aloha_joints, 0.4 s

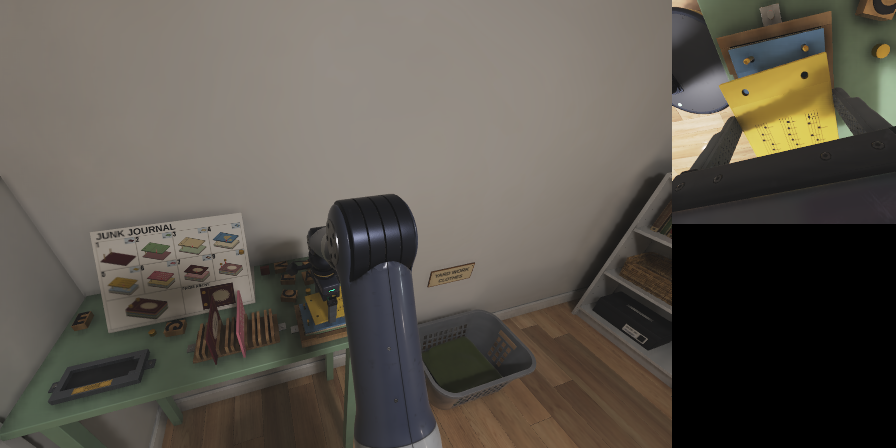R joints 8 38 82 0 59 83, 535 -64 90, 1 0 -100, 100 -2 1, 104. Torso joints 498. Base. Camera 24 118 696, 78 -33 -53, -39 -92 0
[0.136, 0.665, 1.433, 0.002, 1.035, 1.457, 0.95, 0.498, 0.000, 0.000, 0.000]

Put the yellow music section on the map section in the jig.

[0.129, 0.672, 1.422, 0.000, 1.041, 1.564, 0.84, 0.498, 0.000, 0.000, 0.000]
